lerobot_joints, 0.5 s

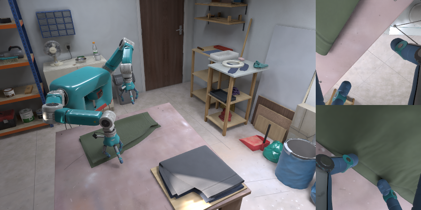R joints 95 66 -88 69 105 -85 -40, 571 -397 897, 0 0 -100, 48 88 0, 40, tips 0 -27 123, 95 0 110, 0 27 123, -95 0 110. L joints 141 31 -113 88 -37 69 -71, 421 11 1000, 0 0 -100, -68 -73 0, 78, tips 0 46 123, 95 0 109, 0 -45 124, -96 0 109. Torso joints 325. Base. Camera 1185 -1058 1659, -40 78 -48, 90 44 -4
{"right_j1.pos": 94.9, "right_j2.pos": 66.0, "right_j3.pos": -88.3, "right_j4.pos": 69.3, "right_j5.pos": 105.2, "right_j6.pos": -85.4, "right_j7.pos": -39.6, "right_grip.pos": 32, "right_thumb_x.pos": 0.0, "right_thumb_y.pos": -26.7, "right_thumb_z.pos": 123.0, "right_index_x.pos": 94.7, "right_index_y.pos": 0.0, "right_index_z.pos": 110.0, "right_middle_x.pos": 0.0, "right_middle_y.pos": 26.8, "right_middle_z.pos": 122.9, "right_ring_x.pos": -95.0, "right_ring_y.pos": 0.0, "right_ring_z.pos": 109.7, "left_j1.pos": 141.1, "left_j2.pos": 30.8, "left_j3.pos": -113.5, "left_j4.pos": 88.3, "left_j5.pos": -36.7, "left_j6.pos": 69.0, "left_j7.pos": -70.8, "left_grip.pos": 61, "left_thumb_x.pos": 0.0, "left_thumb_y.pos": 45.6, "left_thumb_z.pos": 123.1, "left_index_x.pos": 95.4, "left_index_y.pos": 0.0, "left_index_z.pos": 109.4, "left_middle_x.pos": 0.0, "left_middle_y.pos": -45.3, "left_middle_z.pos": 123.5, "left_ring_x.pos": -96.2, "left_ring_y.pos": 0.0, "left_ring_z.pos": 108.6, "t1.pos": 325.5, "forward.pos": 0.0, "left.pos": 0.0, "turn_left.pos": 0.0}

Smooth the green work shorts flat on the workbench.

{"right_j1.pos": 94.5, "right_j2.pos": 65.9, "right_j3.pos": -88.3, "right_j4.pos": 69.5, "right_j5.pos": 105.1, "right_j6.pos": -85.1, "right_j7.pos": -39.6, "right_grip.pos": 32, "right_thumb_x.pos": 0.0, "right_thumb_y.pos": -26.8, "right_thumb_z.pos": 122.8, "right_index_x.pos": 96.5, "right_index_y.pos": 0.0, "right_index_z.pos": 108.2, "right_middle_x.pos": 0.0, "right_middle_y.pos": 27.1, "right_middle_z.pos": 123.0, "right_ring_x.pos": -96.5, "right_ring_y.pos": 0.0, "right_ring_z.pos": 108.2, "left_j1.pos": 141.1, "left_j2.pos": 30.8, "left_j3.pos": -113.5, "left_j4.pos": 88.3, "left_j5.pos": -36.7, "left_j6.pos": 69.0, "left_j7.pos": -70.8, "left_grip.pos": 62, "left_thumb_x.pos": 0.0, "left_thumb_y.pos": 46.0, "left_thumb_z.pos": 123.1, "left_index_x.pos": 96.6, "left_index_y.pos": 0.0, "left_index_z.pos": 108.6, "left_middle_x.pos": 0.0, "left_middle_y.pos": -45.7, "left_middle_z.pos": 123.5, "left_ring_x.pos": -95.8, "left_ring_y.pos": 0.0, "left_ring_z.pos": 109.0, "t1.pos": 325.5, "forward.pos": 0.0, "left.pos": 0.0, "turn_left.pos": 0.0}
